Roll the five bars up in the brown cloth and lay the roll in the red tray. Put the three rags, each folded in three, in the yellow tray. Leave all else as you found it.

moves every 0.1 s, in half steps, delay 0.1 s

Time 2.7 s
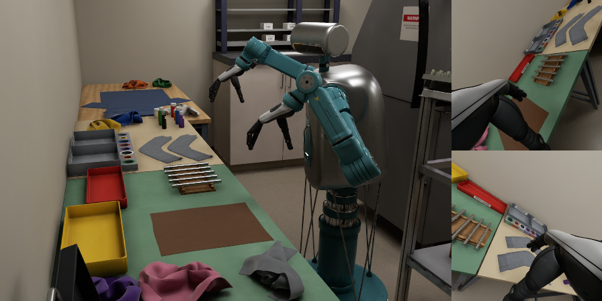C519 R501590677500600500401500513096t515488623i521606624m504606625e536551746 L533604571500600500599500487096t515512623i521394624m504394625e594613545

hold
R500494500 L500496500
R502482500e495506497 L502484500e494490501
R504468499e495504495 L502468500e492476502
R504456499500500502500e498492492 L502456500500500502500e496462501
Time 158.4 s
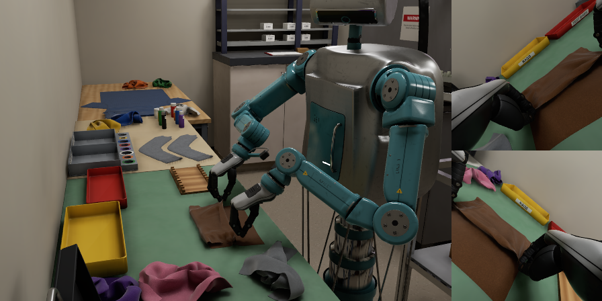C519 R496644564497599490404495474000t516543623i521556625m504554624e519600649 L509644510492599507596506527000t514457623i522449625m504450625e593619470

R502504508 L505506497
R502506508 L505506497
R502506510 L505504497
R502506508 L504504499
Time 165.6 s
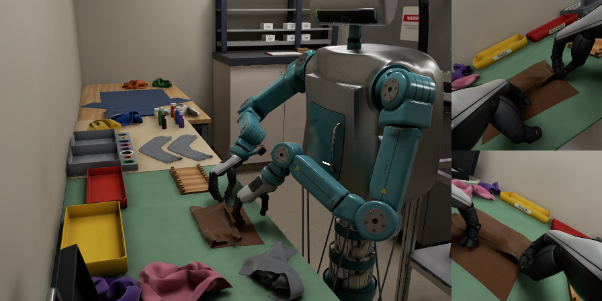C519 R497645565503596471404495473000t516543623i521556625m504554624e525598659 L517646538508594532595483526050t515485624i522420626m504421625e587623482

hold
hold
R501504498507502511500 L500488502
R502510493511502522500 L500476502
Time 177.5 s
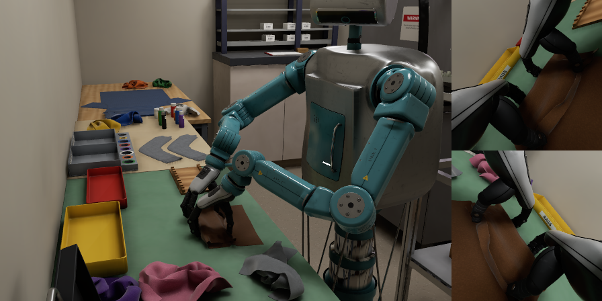C519 R482648546504600503420504441071t517503624i521592625m504588625e510596633 L490648519505600499599495491070t517496624i520409625m504413625e569612473

Lt498495501
Lt498496500i501505501
Lt498494500i500506500
Lt499490500i500509500m500502500
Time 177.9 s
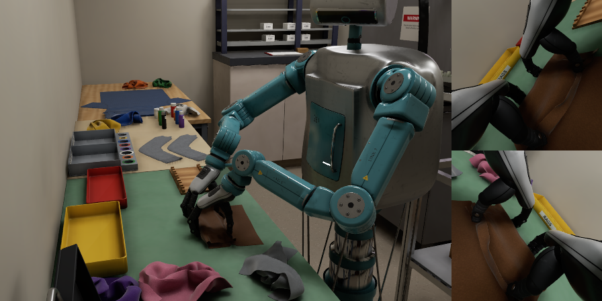C519 R482648546504600503420504441071t517503624i521592625m504588625e510596633 L490648519505600499599495491071t517497625i521408625m504412625e569612473

Lt499485500i500512500m500503500
Lt499487500i501511501
Lt499490500i501509501m500501500
Lt498492500i501508500
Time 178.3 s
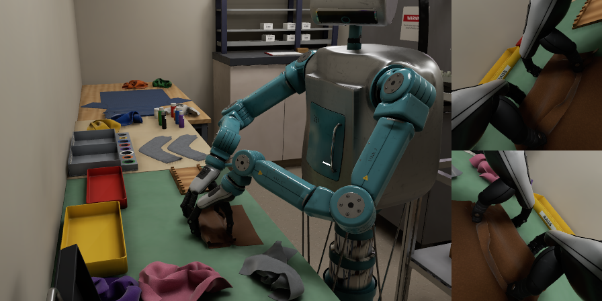C519 R482648546504600503420504441071t517503624i521592625m504588625e510596633 L490648519505600499599495491070t517496625i520409625m504414625e569612473

Lt498494500i500507500m500500499
hold
Lt498495500i500506500m500499500
Li501505500
Lt498496500
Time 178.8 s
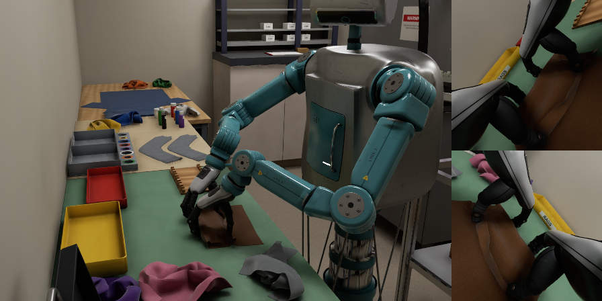C519 R482648546504600503420504441071t517503624i521592625m504588625e510596633 L490648519505600499599495491071t517497624i520409625m504413625e569612473

hold
R500502500500498500500t498507500i500494501m500499500 Lt498493500i501507501m500501500
R498502499500496500500t498511500i500491501m500498500 L498500499500504500500t499489500i500510501m500502500
R496502499500494500500t499516500i500488501m500496500 L498502499500506500500t499483500i500513501m500504500
R496502499500494500500t499522499i500484500m500495500 L495502497500506500500t499479499i500516500m500505499
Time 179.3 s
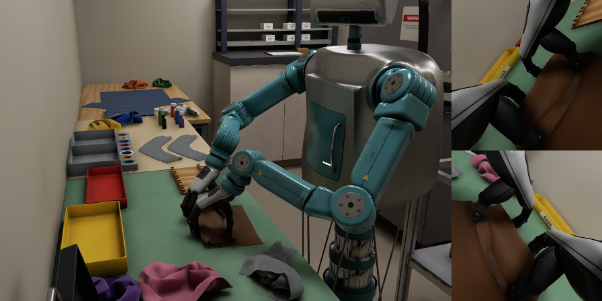C519 R482648546504600503420505440070t517504624i520591625m504586625e510596633 L490648519505600499599495489070t517496624i520409625m504413625e569612473

R494502499500494500500 L495502497500506500500t499478499
R494502499500494500500t498523499 L495502497500506502500t498478499i501516500
R494502499500494500500 L495502497500508502500
R494502499500492500500 L495504495500508500500m500503500e495490489
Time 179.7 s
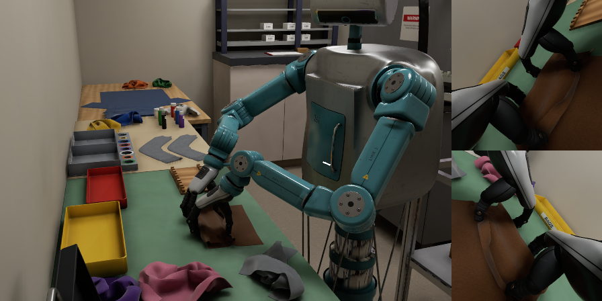C519 R482648546504600503422505437069t519503624i519590625m504585625e510595633 L489648519505600499599495486069t520496624i520410625m504415625e568611472

R492502500500492500500 L493504496500508500500
R492502500500492500500 L493504496500508500500
R494504499500492500500 L495504495500508500500m500503500
R494504499500492500500 L495504495500508500500
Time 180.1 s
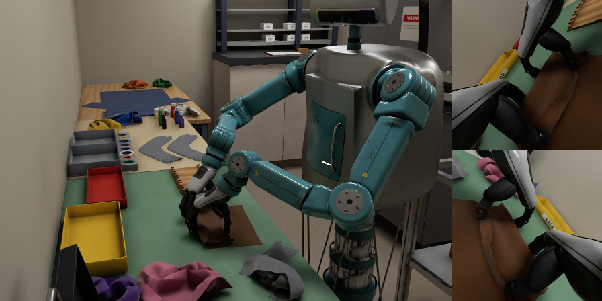C519 R480648546504600504425506434068t522504625i519590625m503585625e509594633 L488648518506600499598494482068t522496624i520410625m504416625e567609471

R494502499500492500500 L495504497499508502500
L497504497499506502500t494478499
Li501516500
R498504500t494521498
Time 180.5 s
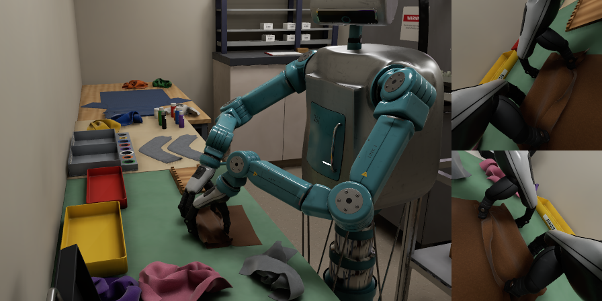C519 R480648546504600504427506432068t523505625i519590625m503584625e509593633 L488648518506600499598494480067t523496624i520410625m504417625e566609470

Rt494522498
Rm501497499
Ri502484500m501496499
Rt494522498
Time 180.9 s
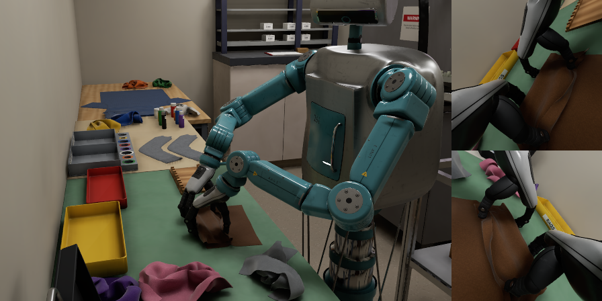C519 R480648546504600504426506432068t523505624i519591625m504585625e509593633 L488647518506600499598494480067t523496624i519411625m504417625e566609470

L500508498
Lt494478499
hold
hold
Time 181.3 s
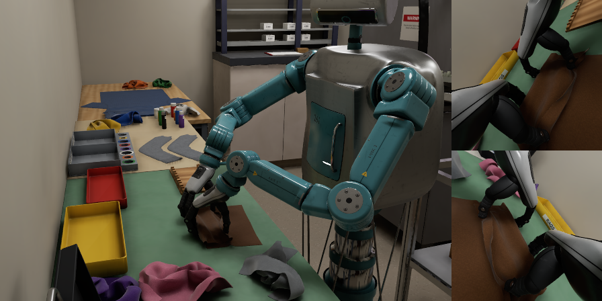C519 R480648546504600504426506433066t523506624i519590625m504584625e509593633 L488647518506600499598494480066t523495624i519411625m504417625e566609470

Ri501483500m500496500
Rt493519499i501485500 Lm500502499
Rt494515500i502487500 Lt494479498i501515499
Rt494509500i502491500m500499500 Li501516499m500502500
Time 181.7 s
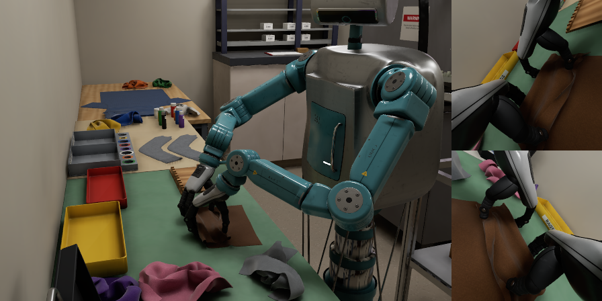C519 R480647546504600504427506432062t522508624i519589625m504583625e508593633 L487647518505600499598495480063t522493625i519412625m504418625e566609470

Rt494508500m501500500 Lt494479498m500502500
Lt495480498i501516499m500503500
Rt497507500i500495500m500499500 Lt498485498i501508499m500506499
Lt499494500i501505500m500506500
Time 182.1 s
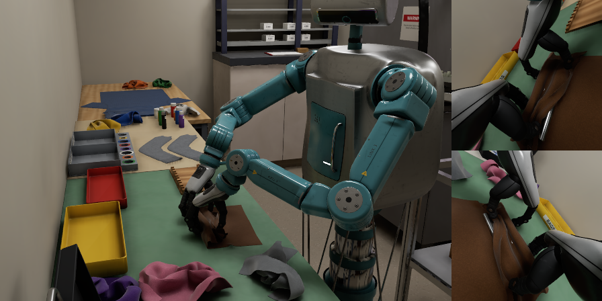C519 R480648546504600504427506432055t517512624i521583625m505582625e508593633 L487646518506600499598494479038t517477623i520426625m504421624e566608470

Rt499507500i500495500m500497500 Lt498500501i501502501m500503501
Rt499508499i500494500m500497500 Lt499499501i500503500m500502501
Rt499509499i500492500m500497500 Lt499499500
Rm500497500 Lt499498500i500503500
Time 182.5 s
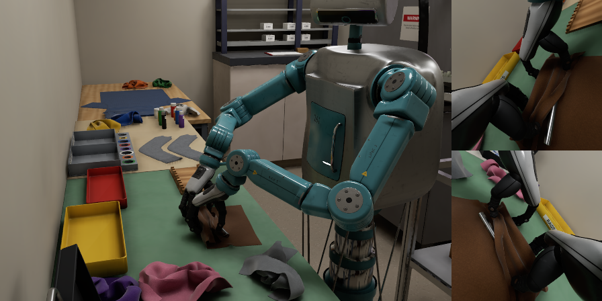C519 R480648546504600504427506432049t516516624i520581625m504579625e509593633 L487646518504600499598495479037t517478624i521426625m504426625e566608470

Rt499506500i501494500 Lt499499500
Li500502500
Rt499504499 Lt499499500
Rt499503499i500496499
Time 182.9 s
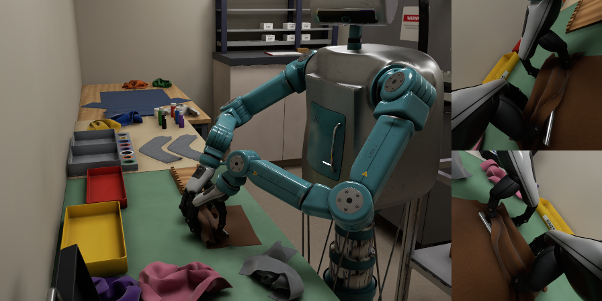C519 R480648546504600504427505432047t516516625i521580626m504577625e509593633 L487647518504600499598496479040t517481624i520425625m504427625e566609470

Rm500501500 Lt499498500
Rt499502500i500497500 Li501503500
Lt499498500m500499500
hold
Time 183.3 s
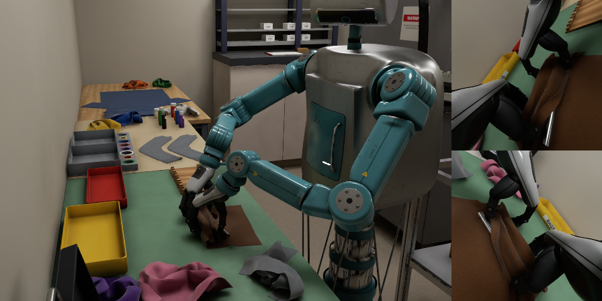C519 R480648546504600504427506432049t516515624i521580625m504577625e509593633 L487647518504600499598496479042t516482624i521424625m504427625e567609470

Rt499502500 Li500503500
hold
Ri501498500
hold
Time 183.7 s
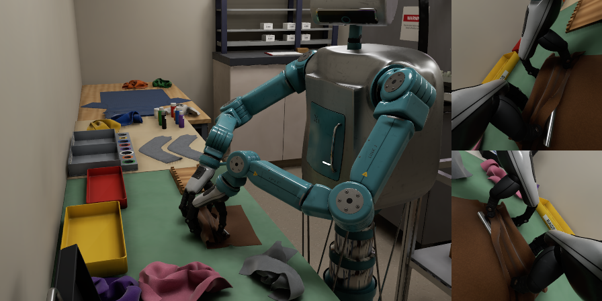C519 R480648546504600504427506432050t516514624i521580625m504578625e509593633 L487647518504600499598496479043t516483625i521424625m504426625e567609470

hold
hold
hold
hold
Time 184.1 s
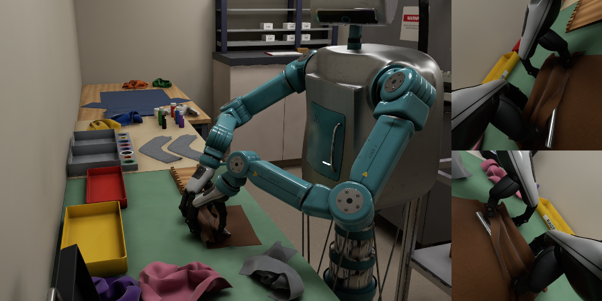C519 R480648546504600504427506432050t516514624i521580626m504578625e509593633 L487647517504600499598496479043t516483625i520424625m504426625e567609470

hold
hold
hold
hold
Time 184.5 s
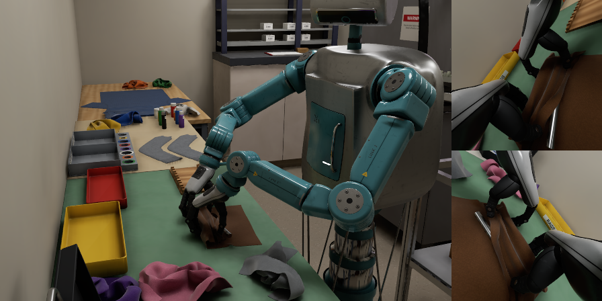C519 R480648546504600504427506432050t516514624i521580626m504578625e509593633 L487647517504600499598496479043t516483625i520424625m504426625e567609470

hold
hold
hold
hold
hold
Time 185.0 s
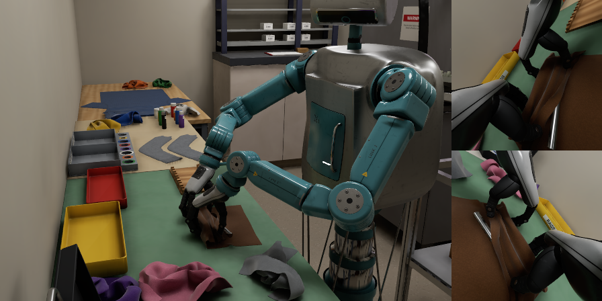C519 R480648546504600504427506432050t516514624i521580626m504578625e509593633 L487647517504600499598496479043t516483625i520424625m504426625e567609470

hold
hold
hold
hold
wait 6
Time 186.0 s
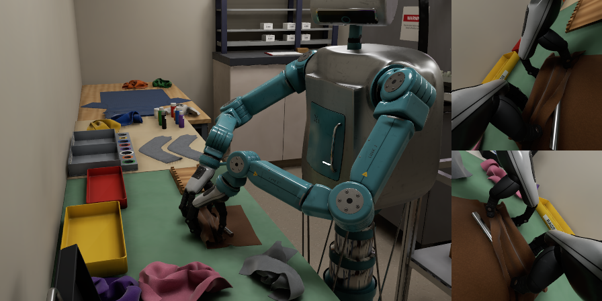C519 R480648546504600504427506432050t516514624i521580626m504578625e509593633 L487647517504600499598496479043t516483625i520424625m504426625e567609470

hold
hold
hold
hold
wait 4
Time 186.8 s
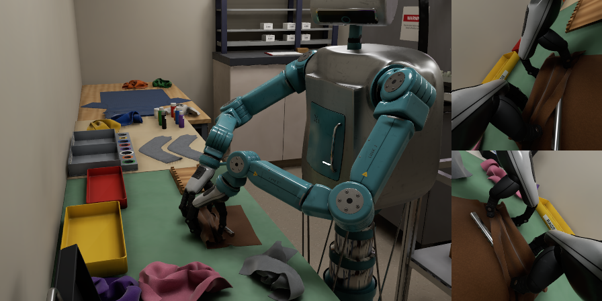C519 R480648546504600504427506432051t516514624i521581626m504578625e509593633 L487647517504600499598496479043t516483625i520424625m504426625e567609470

hold
hold
hold
hold
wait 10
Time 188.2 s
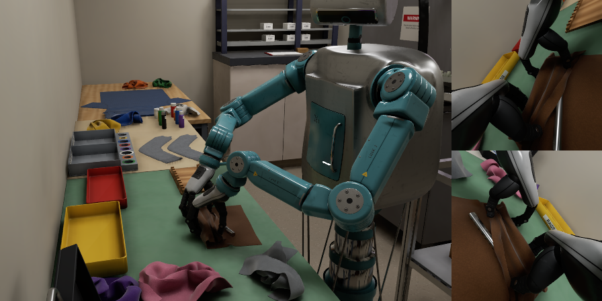C519 R480648546504600504427506432051t516513624i521581626m504578625e509593633 L487647517504600499598496479043t516483625i520424625m504426625e567609470

R500500500493506506500 L502506500501496506500i501503500
R500496500489512513500t499502500i500498500m500501500 L501504498503490512500t499498500i501502500
R500494500487514515500t499497500i500503500m500506500 L500500498502486516500t499503500i501497500m500494500
R498492500487516515500t500498500i500502500m500504500e513512511 L498498499502486518500t499501500i500498500m500496500
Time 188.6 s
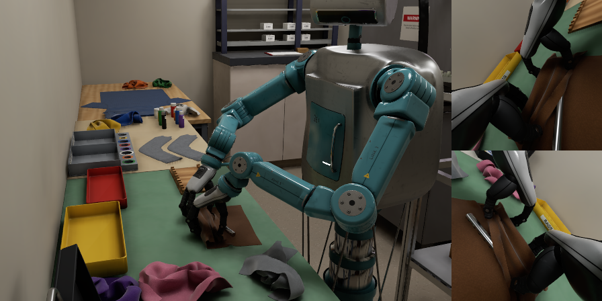C519 R480648546500600500424500435050t515513624i521580626m504578625e510595635 L487647517500600500598500482043t516483625i521424625m504426625e569610470

R498494500489516515500t500493500i500508500m500509500 L497494497502486518500t499507500i500492500m500491500
R500494500489514515500t500497500i500502500m500502500 L499490496502488518500t499502500i500498500m500498500
R504494501488512517500t500493500i500506500m500507500 L502484500501488522500t499507500i500493500m500494500
R505492503486510520500t500498500i500502500m500502500 L507476502500488527500t500502500i500498500m500498500
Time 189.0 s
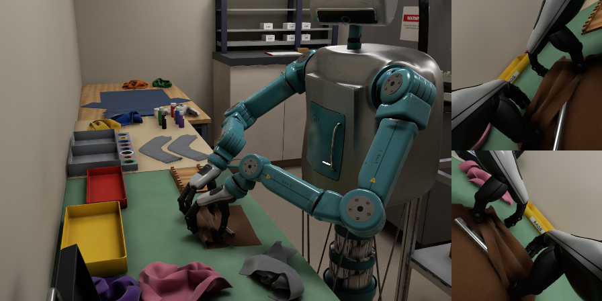C519 R479646546488599492418486444062t515508624i521585626m504585625e513598637 L486646517487599501599513492055t515488625i521418626m504418625e574613470

R507492504487508522500t500493500i500507500m500507500 L509470504500490527500t500507500i500493500m500493500
R507492504489506521500t500494500i500507500m500506500 L511472504500492525500t500510500i500490500m500489500
R505496503493504514500 L520484506500494516500
Rm500503500 L529496509
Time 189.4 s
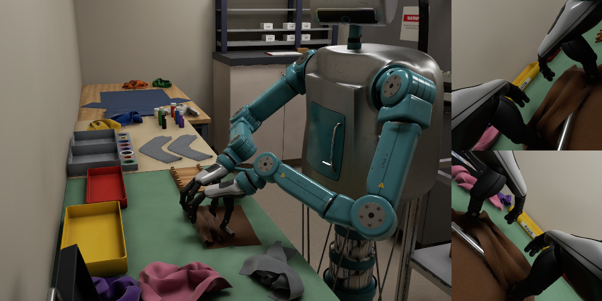C519 R480644547473595484419468452075t515502624i521592626m504592625e518603640 L487640517468595500595532500069t515495625i521411626m504411625e581617471

L534504512
L532506513
L523512509
L512520505
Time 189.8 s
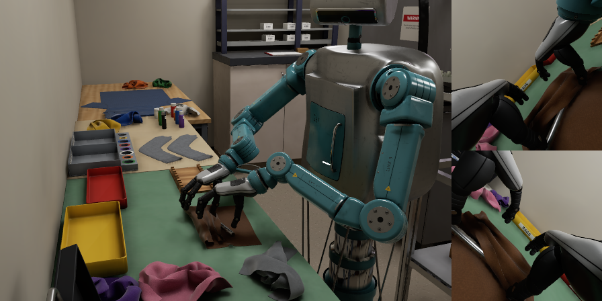C519 R480644547470594483419466453080t515500624i521594626m504594625e519604640 L494640520466594500594534501080t515501625i521406626m504405625e587619472

L503524503
L503524503
L502514501
hold
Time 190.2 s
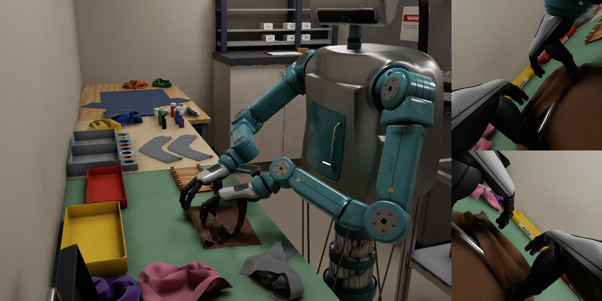C519 R480644547470594483419466452080t515500624i521594626m504594625e519604640 L496644521466594500594534501080t515501625i521406626m504405625e589620473

L500502500
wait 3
L491500498
L483500496t500500499e485496495
L478500495
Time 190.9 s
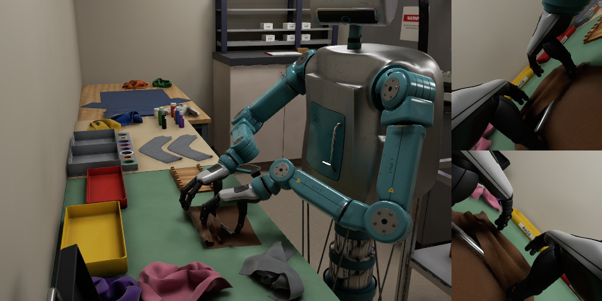C519 R480644547470594483419466452080t515500624i521594626m504594625e519604640 L495645521466594500594534501080t515501625i521406626m504405625e589620473

L480500494
L480500494
L480500494t500500501
L480500494
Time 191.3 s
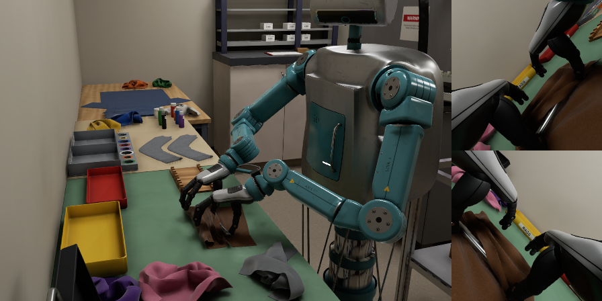C519 R480644547470594483419466452080t515500624i521594626m504594625e519604640 L491645520466594500594534501080t515501624i521406626m504405625e586619473

L482500494
L489500496t501498500
hold
Lt501497500
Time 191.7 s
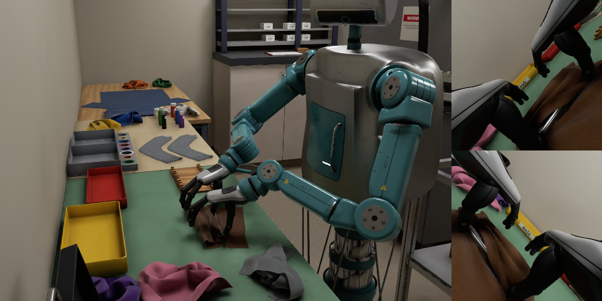C519 R480644547470594483419466452080t515499624i521594626m504594625e519604640 L487645519466594500594534501081t515502624i521406626m504405625e583619473

hold
hold
hold
hold
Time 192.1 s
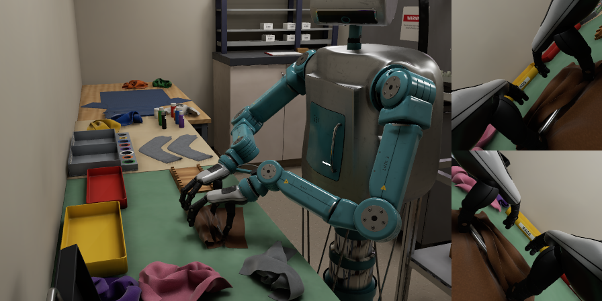C519 R480644547470594483419466452080t515500624i521594626m504594625e519604640 L487645519466594500594534501080t515501624i521406626m504405625e583619473

Lt500498500
hold
R500498500
R500496500 L502496500
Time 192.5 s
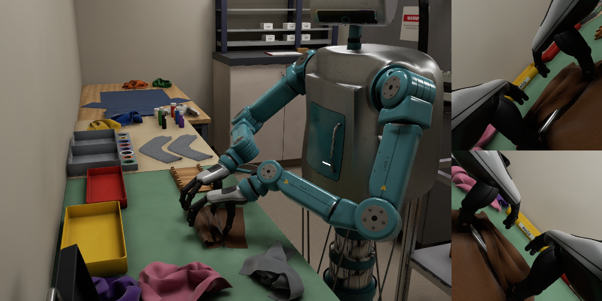C519 R480644547470594483419466452080t515500624i521594626m504594625e519604640 L487645519466594500594534501080t515501624i521406626m504405625e583619473

R502492500 L504490499t499498501
R506488499i500499500m500499500 L504486499t499498501m500501500
R506486499500498500500 L506484499t500499500
R506486499t500503500m500497500 L508482500500502500500t500498500i500502500m500503500
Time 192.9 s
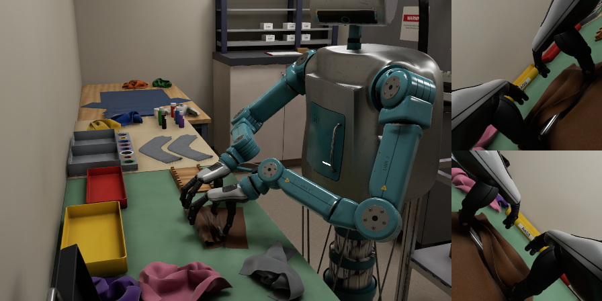C519 R480642547470594483419466452080t515500624i521594626m504594625e519604640 L488643518466594500594534501078t515499625i521406626m504405625e583618473

R506488499500496498500t500502500m500499500 L506486501500504498500t500499500i500501500m500501500
R508490498501494498500t500508500i499496500m500497500 L507488502499506496500t500494500i500505500m500503500
R506492501501494498500t500504500i500496500m500495500 L507492502499506496500t500497500i500504500m500505500
R508494500501494496500t500505500 L507494504501508496500t500497500i500504500
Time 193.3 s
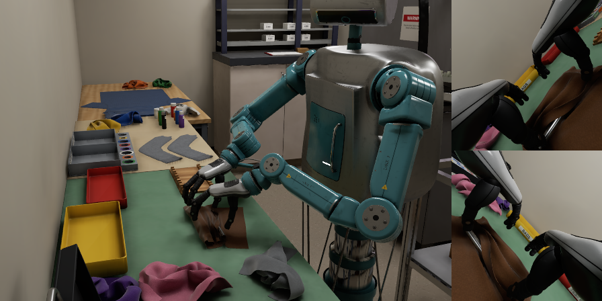C519 R482640546472594483420467450075t515503624i521593626m504592625e518602641 L490640519467594500594533498074t515497625i521408626m504408625e583617471

R508492500501492496500t500504500i500497500m500495500 L507494504501508496500t500497500i500504500m500505500
R508494500503492497500t500504500i500494500m500495500 L505494505499508496500i500504500m500505500
R506494501503492497500t500504500i500496500m500495500 L505494505499508496500i500504500m500505500
R506494499501492498500t500504500i500495500m500495500e489484505 L507492502501508496500t500495500i500504500m500505500
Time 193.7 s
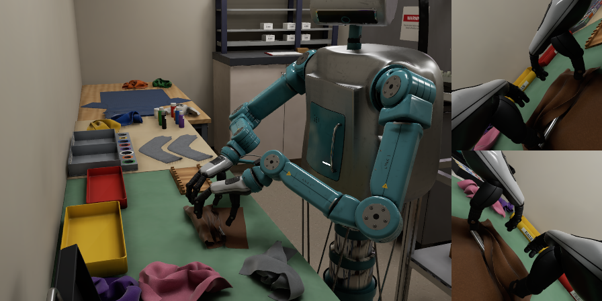C519 R484638546475595483422469445063t515508624i521587626m504586625e517601642 L491638520470595502595530493064t515493625i521414626m504414625e582616469

R508494498501492498500t500504500i500496500m500495500 L507492502501508496500t500492500i500505500m500505500
R508494500503492495500t500504500i500494500m500495500 L507494502499508496500t500495500i500507500m500505500
R509494502503492495500t500504500m500495500 L507494504499508496500t500497500i500505500m500505500
R506494501501492498500t500504500i500495500m500495500 L505494505499506496500t500497500i500505500m500505500
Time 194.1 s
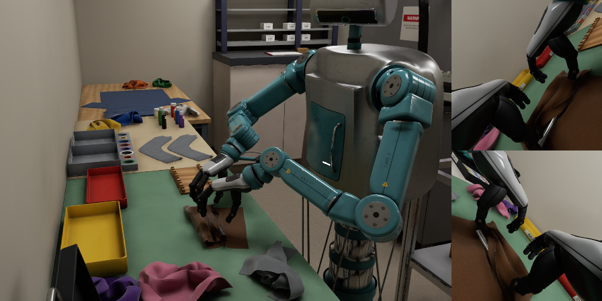C519 R485637546478596483425472440053t515513624i521581626m504580625e515598643 L493637520473596503595527487051t515486625i521420626m504420625e581614467

R504496499t500504500i500495500 L502496501500504498500t500497500i500504500m500504500
Rt500504500 Lt500496500
Rm500499500 Lt500498500
Rt500508499i500494499m500497500 Lt500492499i500506499m500503500
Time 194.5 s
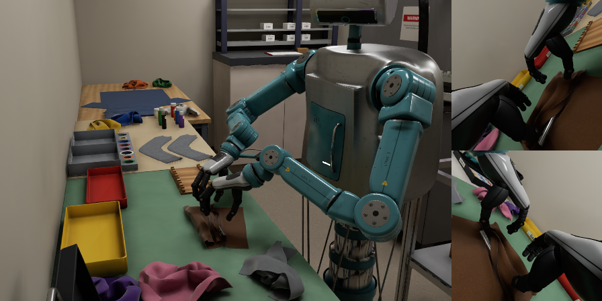C519 R486636546480596483427473437043t515517624i521575626m504575625e514597644 L493636521475597504595526484043t515483625i521425626m504425625e580613466

R502500501501500498500t500503500i500498500m500498500 L500502502t500497500i500502500m500502500
R509506502503504495500t500504500i500496500 L499504504499504496500t500495499i500503500
R515512505507506494500t500500501i500499500m500498500 L498508507498506492500t500499500m500502500
R520516506506508492500t500502500i500497500m500499500 L498510509500508490500t500496500i500503500m500501500
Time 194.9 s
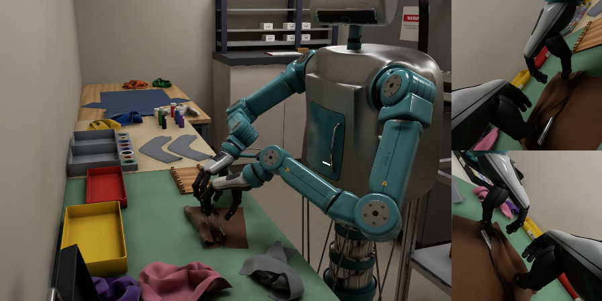C519 R487637547481597484426475438035t515522624i521572626m504573625e514597643 L493636521476597504595525483035t515478624i521428625m504428625e580613466

R518516506506508492500t500507499i500495499m500497500 L498510509499508488500t500499500i500502500m500502500
R517516504506508492500t500502500i500499500m499500500 L498510511497508488500t500497500i500502500
R517516504506506490500t500506499i500497499m500498500 L498510509498508490500t500492499i500506499m500503500
R511510504504504493500t500498500i500502500 L498506507499504494500t499500500i500499500m500501500
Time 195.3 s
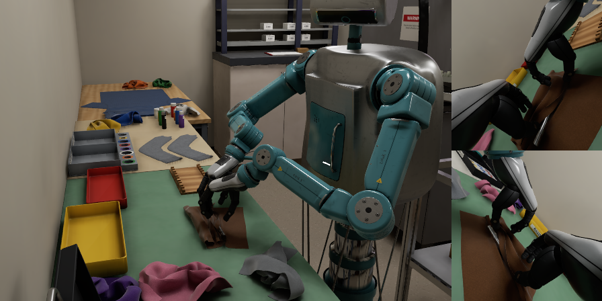C519 R491640548486598490421482441027t515527624i521568625m504570625e515599641 L493639523484599504596517477030t515476624i521431625m504429625e576612466

Lt500502500i500498500
hold
hold
R502500491503512495500t500501500i500499500m500498500 L502496491e501492487
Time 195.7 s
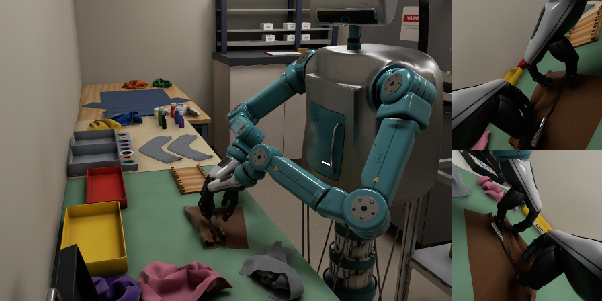C519 R493641548489599492419486442029t515525624i521569625m504569625e515600640 L493640524486599503596514475029t515475624i521431625m504431625e574612467

R503502485506524490500t500502500m500499500 L504492483
R502502481507526488500t500508498i500496499m500498499 L505490478
R502504481507526488500t500503500i500497500m500496500 L506490480
R501504485506522490500t500502501i500497501 L504490483
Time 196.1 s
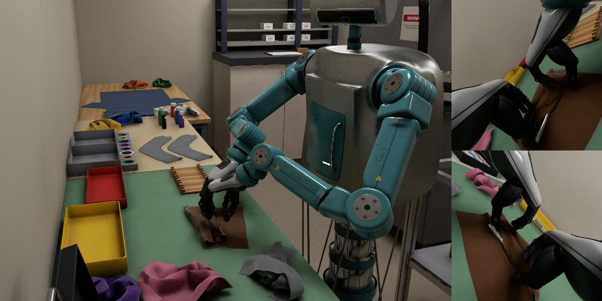C519 R493642546494600496412493453025t515527624i521568625m504568625e515602633 L494638521486599503596514476030t515476624i521430625m504431625e575610464

R502508489504516493500 L503490487
R501512494503510495500t500501500m499500500 L502492493
R500514498t501508498i500495498m500497499 L500492498
R500514500t500501500i500499500m500499500 L500490500
